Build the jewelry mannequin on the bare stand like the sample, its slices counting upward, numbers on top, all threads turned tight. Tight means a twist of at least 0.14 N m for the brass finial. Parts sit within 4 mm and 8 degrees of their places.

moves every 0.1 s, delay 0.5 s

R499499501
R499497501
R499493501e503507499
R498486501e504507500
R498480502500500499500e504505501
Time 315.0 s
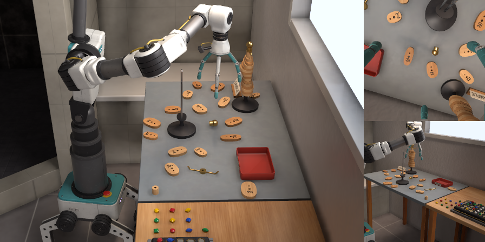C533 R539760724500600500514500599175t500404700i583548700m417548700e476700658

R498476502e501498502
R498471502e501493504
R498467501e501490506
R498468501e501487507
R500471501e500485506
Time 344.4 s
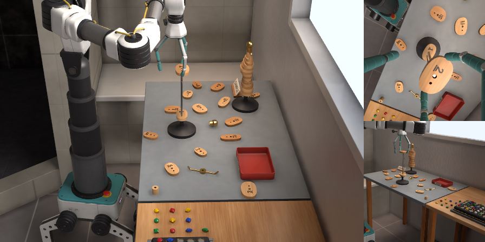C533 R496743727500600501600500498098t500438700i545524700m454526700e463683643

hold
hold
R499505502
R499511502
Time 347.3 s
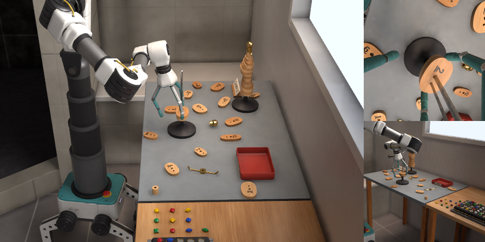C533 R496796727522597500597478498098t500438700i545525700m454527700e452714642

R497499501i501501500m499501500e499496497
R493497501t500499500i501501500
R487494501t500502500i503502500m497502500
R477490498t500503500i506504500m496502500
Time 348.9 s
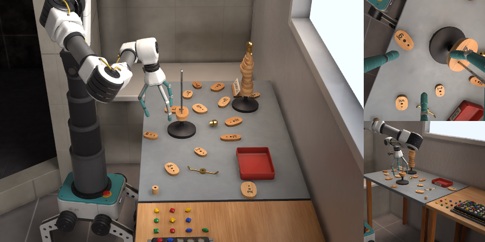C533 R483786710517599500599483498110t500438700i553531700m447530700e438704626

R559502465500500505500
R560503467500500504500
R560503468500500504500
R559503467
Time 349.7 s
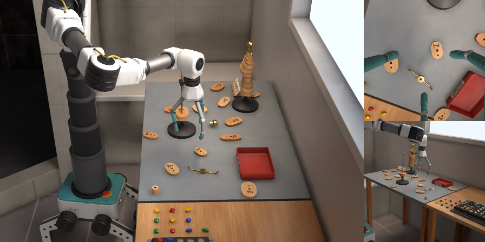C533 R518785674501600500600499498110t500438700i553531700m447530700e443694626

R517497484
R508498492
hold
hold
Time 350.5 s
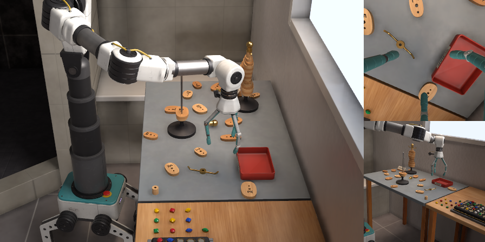C533 R543786657499600500600501498110t500438700i553531700m447530700e455693636

Rt500517501i484491501m516491501
Rt500514501i487492501m514492501
Rt500515500i487492500m514492500
Rt500515499i486492499m514492499
Rt500515499i486492499m514492499
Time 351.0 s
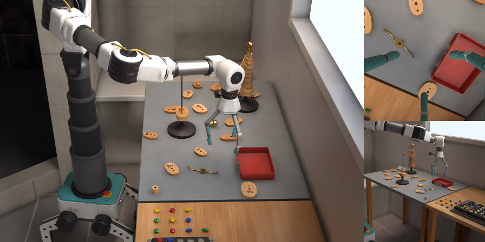C533 R544786657500600500600500498099t500445700i549528700m451528700e455693636

Rt500514499i487493499m513493499
Rt500510499i491495499
hold
hold
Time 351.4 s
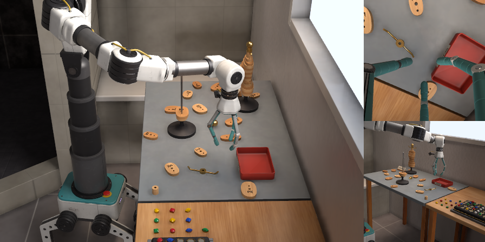C533 R544786657500600500600500498048t500470701i527515701m474515701e455693636

hold
R499493501t500502499i498499499m503498499
R500487499t500508497i490494496m511494495
R505478493499502498500t500503499i497498499m504498498
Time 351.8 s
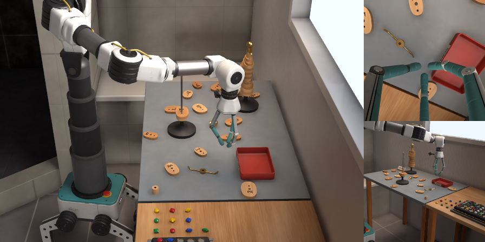C533 R544786657500600500600500498011t500488700i511506700m490506700e455693636

R510473486498505497500t500508497i490494496m510494496
R516474475498508495500i490494496m510494496
R520480466497511493500t500497502i502502502m496502502
R523494458497513491500t500497502
R525507455496515490500
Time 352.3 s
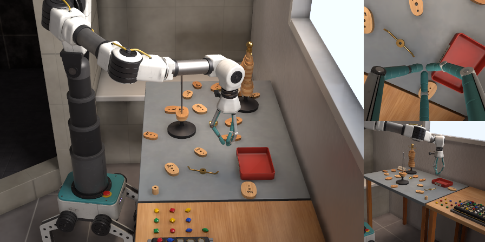C533 R544783656500600500600500498000t500493698i506503698m495503698e455692636

R525523457496516490500e505513509
R524535463496516489500i501500500e508518512
R518541473497513490500
R513540483498511491500
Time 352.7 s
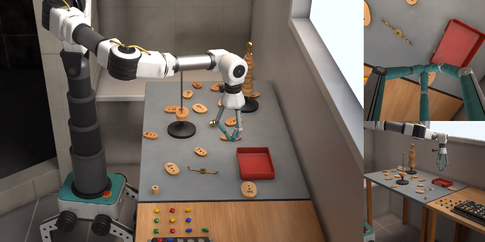C533 R549776648505600497599495490000t500493698i506503698m495502698e455690635

R507531491498507494500
R504521497499504496500
R501510500
R499504501
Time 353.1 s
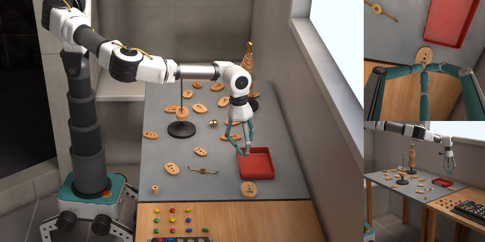C533 R559782632515598491595483472005t500491699i508505700m492504699e457693638

hold
hold
hold
hold
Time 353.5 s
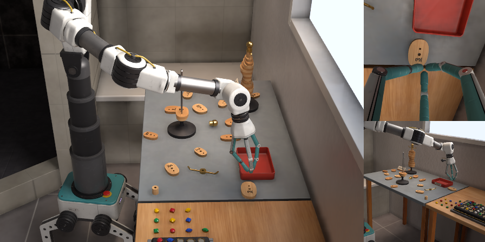C533 R563795627522597488590475463006t500491699i508504700m492504699e458701641

hold
R498497501
hold
R499497501
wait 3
R499503501
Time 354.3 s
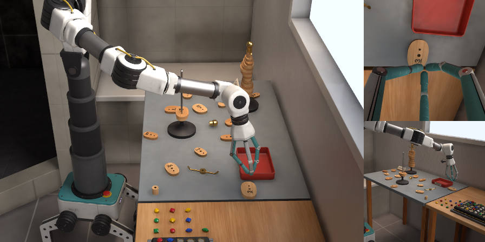C533 R563796627522597488589475463006t500491699i508504700m492504699e457701641

R499509500
R499518499
R500524499
R501529499
R502528499
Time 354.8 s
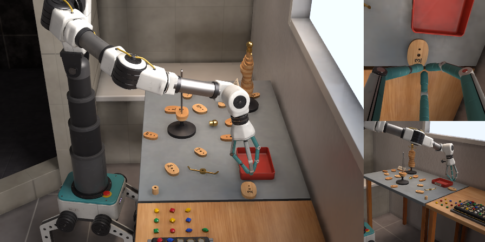C533 R564796627522597488589475463006t500491699i508504700m492504699e458701641

R502524500
R501517500
hold
R498503501499501499500
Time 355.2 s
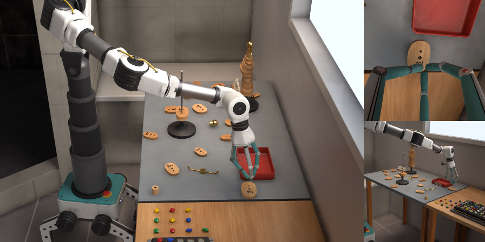C533 R564804626522597488589475463006t500491699i508504700m492504699e460705645

hold
R498498501
R498497501500500500500
hold
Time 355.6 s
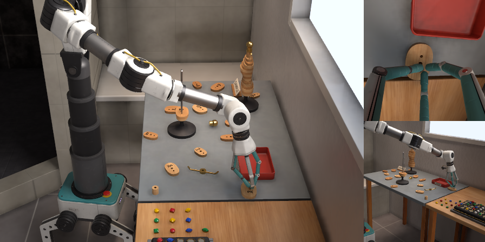C533 R565812625522597488589475463006t500491699i508504700m492504699e463709651

hold
R498498502
R498499502
R498500502
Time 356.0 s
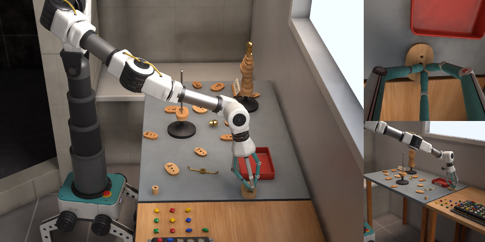C533 R565812625523597487589474462006t500491699i508504700m492504699e463710652

R498501502
R498502502
R498502502
R498502502
R497503502
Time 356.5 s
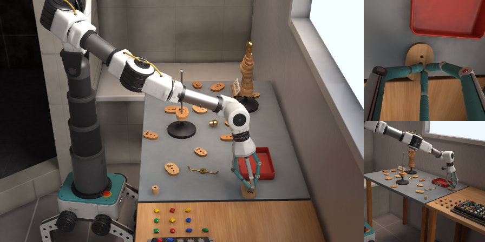C533 R565812625522597487589474462006t500491699i508504700m492504699e463710652

R498498501t500498501
R497497501
Rt500496502
hold
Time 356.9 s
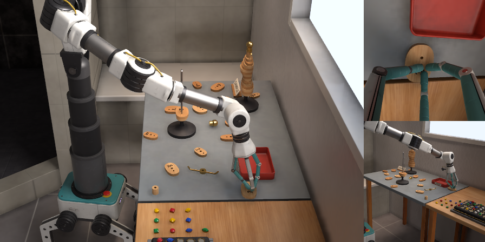C533 R565813625523597487589474462005t500491699i508504700m492504699e463711653

Rt500497501
Rt500497501
hold
hold
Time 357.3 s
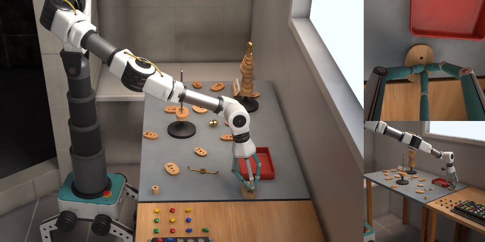C533 R566813625523597487589474462005t500492699i508504700m492504699e464711654

Rt500497501
R498501502
R496501501
R493501501
R489501500t500496501
R485501500
R482501501
R480501501t500494501
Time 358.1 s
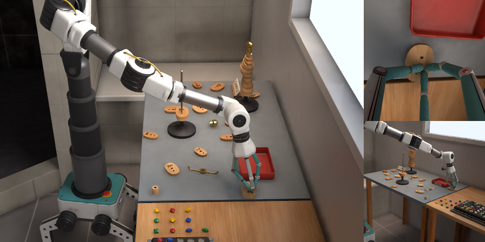C533 R565813625523597487589474462006t500491700i508504700m492504699e464711653

R480501501
R481501502
R481501503t500494502
R481501504t500493503
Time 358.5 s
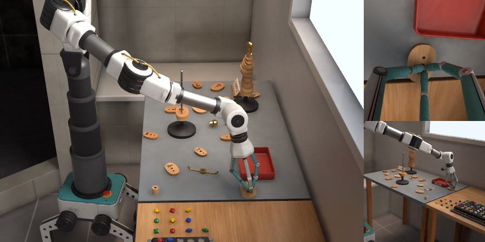C533 R563813625523597487589474462005t500492699i508504700m492504699e461711649

R481501504
R481502505
R481502506
R481502507
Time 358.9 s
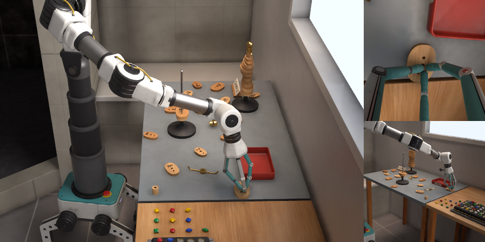C533 R557814625523596487589474462005t500492698i508504700m492504699e454710642

R483502507t500492503
R485502506t500491503
R489502505
Rt500491503
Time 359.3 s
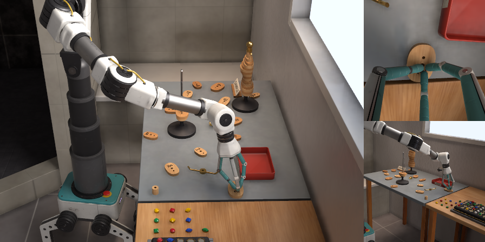C533 R552813626523596487589474462005t500492699i508504700m492504699e449710636

hold
hold
Rt500490503
R499498501500500500500
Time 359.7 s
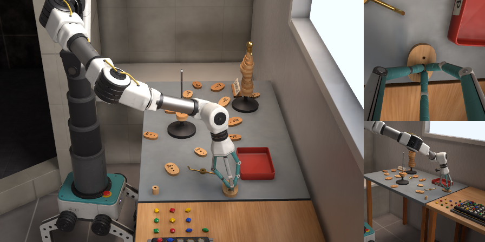C533 R546813628523596487589474462005t500492699i508504700m492504699e443709632

R498495502
R498491502500499501500
R503480501501497502500
R510466498501495504500t500499501
R517456495501492506500t500506498
R517454496501490508500t500508497
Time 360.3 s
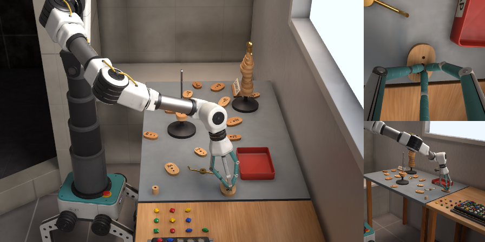C533 R546813628523596487589474462006t500491700i508504700m492504699e443709631

R509457499502489508500
R497464503502490508500
R483476505502490507500t500501500
R475489506502490507500e494491492
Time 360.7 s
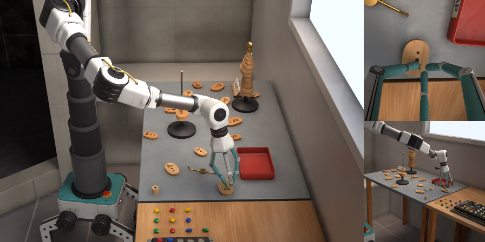C533 R547808628521597488590476465011t500482702i508504700m492504699e444707631

R472505506502490507500
R473518505503490507500
R479531504503490507500
R486536502503490506500
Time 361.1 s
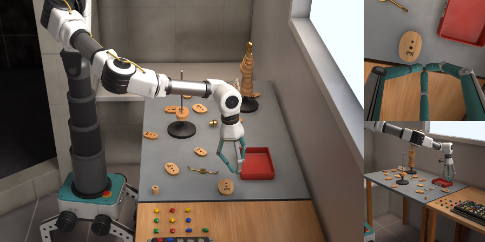C533 R550793627514599493596485476006t500490699i508504700m492504699e450700633

R493532502502492505500
R496523502
R498511501
hold
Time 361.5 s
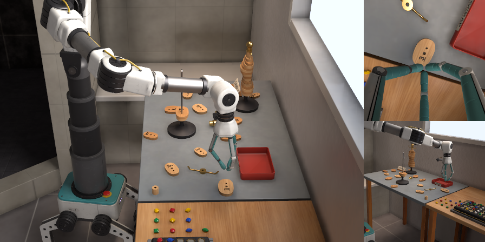C533 R541794629506600497599494488006t500491699i508504700m492504699e447698630

R499499501500500500500
R499498501
hold
Rt500489500i511506500m489507500
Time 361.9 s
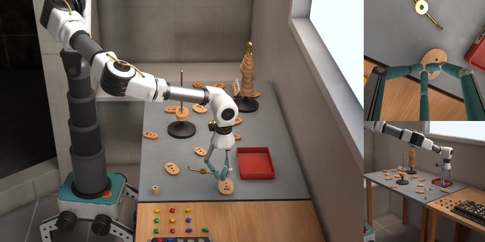C533 R538805629500600500600500498006t500491699i508504700m492504699e449704634

Rt500487501i512507501m487508501
Rt500481503i517510503m483510503
Rt500480503i518510503m482510503
Rt500482501i516510501m483510501
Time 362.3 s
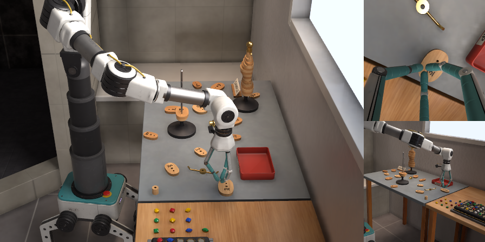C533 R537806629499600500600501498006t500491699i508504700m492504699e450704635

Rt500485499i514508499m486508499
Rt500485499i513508499m486508499
Rt500485498i514508498m486508498
Rt500485498i513508498m488507498
